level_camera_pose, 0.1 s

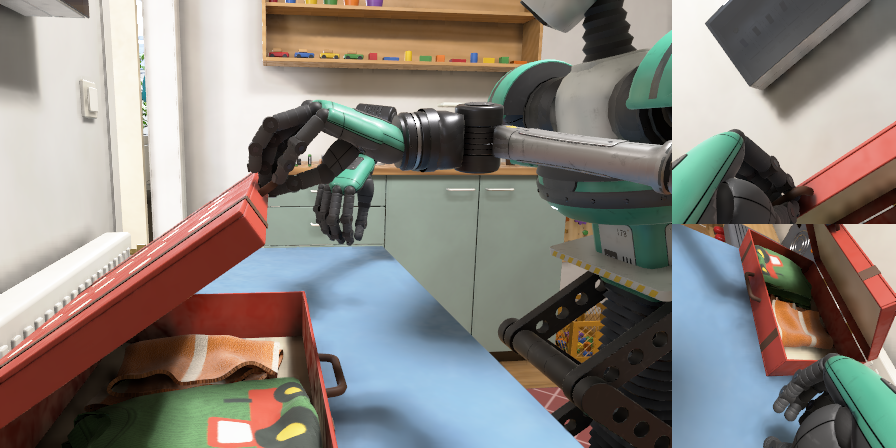R 30 163 862, 1 100 0, -53 1 -85, 23, tips 15 28 124, 21 65 125, 4 65 125, -13 66 121, -28 68 109. L -66 47 542, -75 65 -11, 64 76 10, 0, tips 15 -40 123, 21 -51 125, 4 -50 125, -12 -72 121, -28 -49 110. Base. Camera 304, 0 17 99, 100 -1 0
R507541466501600500447501415023t500500500i500500500m500500500r500500500l500500500 L484512386425565489564576510000t500500500i500500500m500500500r500500500l500500500 B500500500

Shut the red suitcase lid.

R507541466501600500447500415023i500501500r500501500 L485514386423563489562578509000t503491497i499507497m500501499
